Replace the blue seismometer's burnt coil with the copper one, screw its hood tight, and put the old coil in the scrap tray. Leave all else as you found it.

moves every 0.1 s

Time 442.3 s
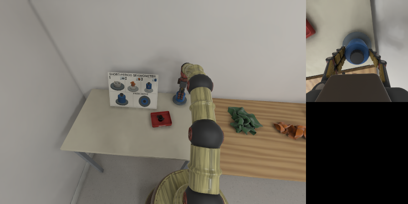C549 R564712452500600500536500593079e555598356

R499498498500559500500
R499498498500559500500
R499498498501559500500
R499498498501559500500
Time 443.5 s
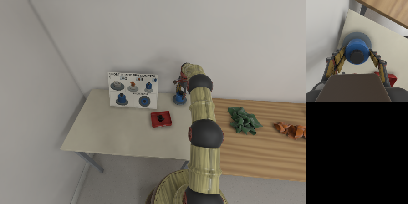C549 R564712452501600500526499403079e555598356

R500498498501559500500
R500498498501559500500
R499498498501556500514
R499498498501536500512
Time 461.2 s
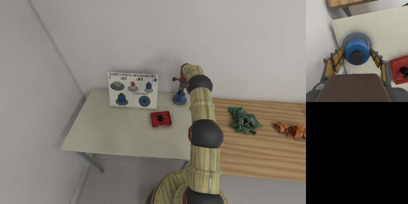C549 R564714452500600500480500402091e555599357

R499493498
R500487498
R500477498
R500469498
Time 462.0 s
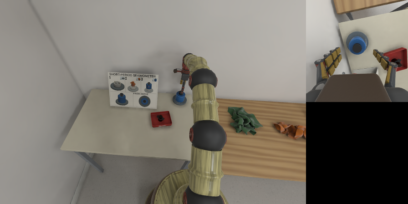C549 R564692452500600500480500402110e555588352

R500474498
R499483499
R499492498
hold
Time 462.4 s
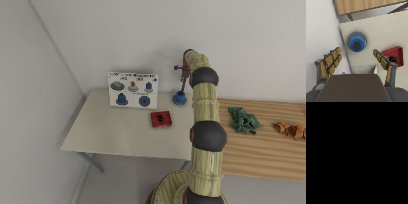C549 R564686452500600500480500402110e555585351

hold
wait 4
R499498499
hold
hold
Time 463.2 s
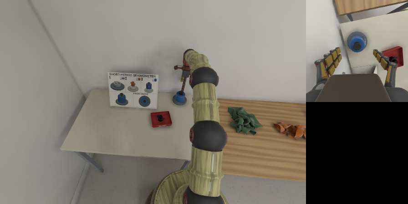C549 R564686452500600500480500402110e555585351

hold
hold
hold
hold
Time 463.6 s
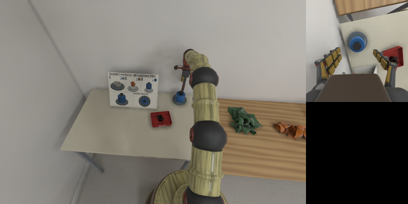C549 R564686452500600500480500402110e555585351

hold
hold
hold
hold
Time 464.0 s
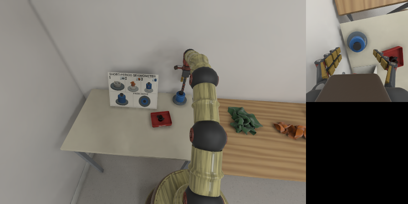C549 R564686452500600500480500402110e555585351

done
